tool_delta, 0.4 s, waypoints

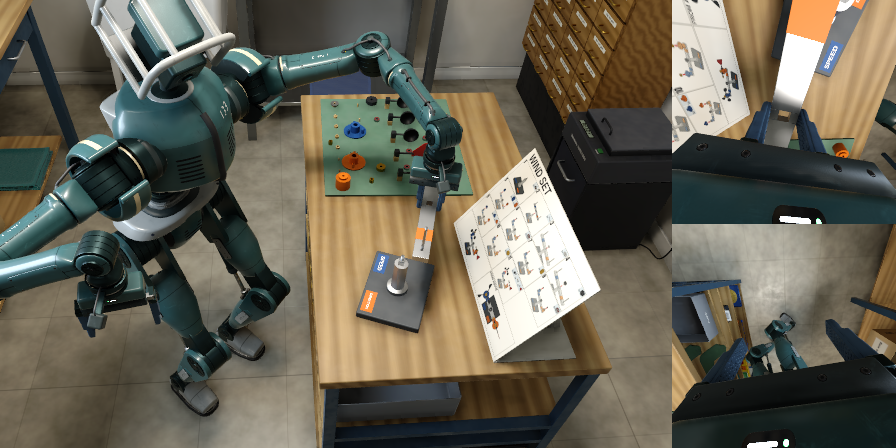R -369 989 633, 0 100 -1, -96 -1 -27, 110. L 260 1003 992, 1 100 -1, -98 1 21, 36. Base. Camera 1182, 3 74 67, 100 -4 0

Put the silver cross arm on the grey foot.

R500500500500500500500 L663510505500500510464 B500500500
